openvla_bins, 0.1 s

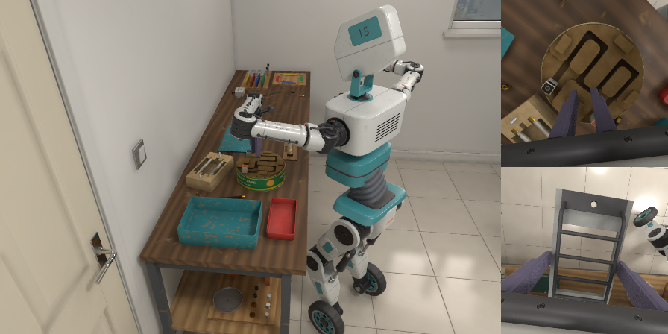R 597 -382 2145, 4 84 55, -21 54 -82, 120. L 23 -68 1732, 3 84 54, 63 41 -66, 24. Base. Camera 1025, -3 -84 -54

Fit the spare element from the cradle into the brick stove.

128 128 128 128 128 128 218 139 120 141 127 118 120 48 128 128 128
